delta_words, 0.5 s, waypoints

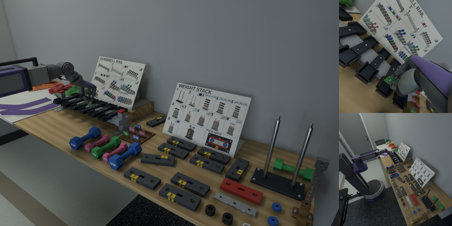R -441 460 1168, 8 100 -4, 54 -1 84, 0, tips 15 39 122, 23 54 121, 6 53 123, -8 28 65, -17 31 57. Base. Camera 630, 1 41 91, 100 -2 0

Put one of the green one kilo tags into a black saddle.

R left 77 down 32 away 17 tipnear 1t500511496i499496498m500494497r499501498l500500501 B500500500
